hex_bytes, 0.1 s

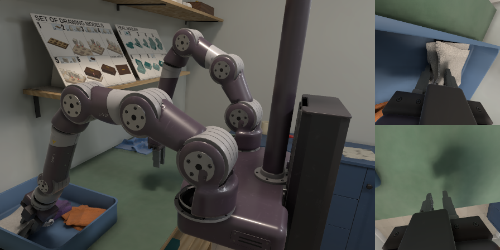R -95 472 995, -1 100 1, 39 0 92, 26. L -466 567 706, -51 84 21, -77 -55 33, 36. Base. Camera 1463, 1 29 96, 100 -5 0

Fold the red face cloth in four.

800800800800800800B8E8037C87D785A7F97FD9EE800800800
